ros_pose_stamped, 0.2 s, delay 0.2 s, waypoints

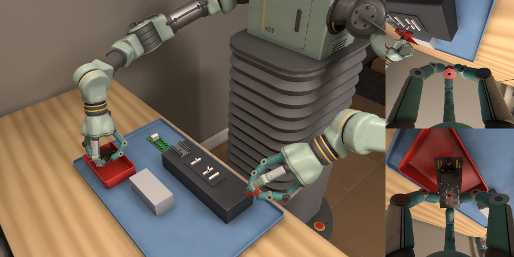R 664 -145 62, 19 23 -95, -36 92 16, 34, tips 0 -29 133, 25 14 133, -14 9 132. L 476 261 154, 64 -45 -62, -19 68 -70, 21, tips 0 17 146, 16 -9 146, -16 -12 146. Base. Camera 882 572 725, -47 -62 -62, -77 63 -4
right_pose: {position: {x: 0.6635, y: -0.1449, z: 0.0625}, orientation: {x: -0.171, y: 0.973, z: 0.100, w: 0.115}}
right_gripper: {position: 0.0336}
right_thumb: {thumb_x: 0.0000, thumb_y: -0.0288, thumb_z: 0.1325}
right_index: {index_x: 0.0248, index_y: 0.0142, index_z: 0.1330}
right_middle: {middle_x: -0.0145, middle_y: 0.0088, middle_z: 0.1323}
left_pose: {position: {x: 0.4762, y: 0.2609, z: 0.1540}, orientation: {x: -0.220, y: 0.873, z: -0.331, w: 0.284}}
left_gripper: {position: 0.0212}
left_thumb: {thumb_x: 0.0000, thumb_y: 0.0172, thumb_z: 0.1460}
left_index: {index_x: 0.0162, index_y: -0.0095, index_z: 0.1463}
left_middle: {middle_x: -0.0157, middle_y: -0.0120, middle_z: 0.1465}
base: {forward: 0.0000, left: 0.0000, turn_left: 0.000}

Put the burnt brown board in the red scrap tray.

right_pose: {position: {x: 0.6626, y: -0.1436, z: 0.0318}, orientation: {x: -0.163, y: 0.975, z: 0.103, w: 0.114}}
right_gripper: {position: 0.0195}
right_thumb: {thumb_x: 0.0000, thumb_y: -0.0256, thumb_z: 0.1314}
right_index: {index_x: 0.0222, index_y: 0.0120, index_z: 0.1311}
right_middle: {middle_x: -0.0120, middle_y: 0.0067, middle_z: 0.1305}
left_pose: {position: {x: 0.4758, y: 0.2608, z: 0.1546}, orientation: {x: -0.221, y: 0.875, z: -0.327, w: 0.281}}
left_gripper: {position: 0.0056}
left_thumb: {thumb_x: 0.0000, thumb_y: 0.0100, thumb_z: 0.1429}
left_index: {index_x: 0.0032, index_y: -0.0062, index_z: 0.1411}
left_middle: {middle_x: -0.0006, middle_y: -0.0035, middle_z: 0.1386}
base: {forward: -0.0001, left: 0.0004, turn_left: 0.000}
